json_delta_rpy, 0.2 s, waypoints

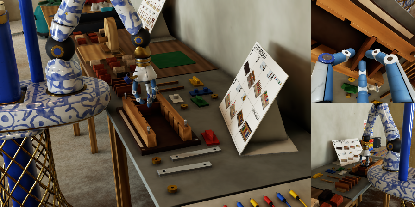R 365 -93 932, 2 -1 -100, -14 99 -1, 24, tips 0 -28 147, 15 6 147, -15 7 147. Base. Camera 174 -1885 1638, 11 92 -37, 99 -15 -7

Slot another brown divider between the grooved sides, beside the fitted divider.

{"arm": {"position": {"x": -4.3, "y": 24.9, "z": 32.8}, "rotation": {"roll": -0.1, "pitch": 0.0, "yaw": 0.1}, "thumb": {"thumb_x": 0.0, "thumb_y": -2.0, "thumb_z": 0.0}, "index": {"index_x": -2.0, "index_y": 2.0, "index_z": 0.0}, "middle": {"middle_x": 1.0, "middle_y": 1.0, "middle_z": 0.0}}, "base": {"forward": -0.1, "left": 0.0, "turn_left": 0.0}}
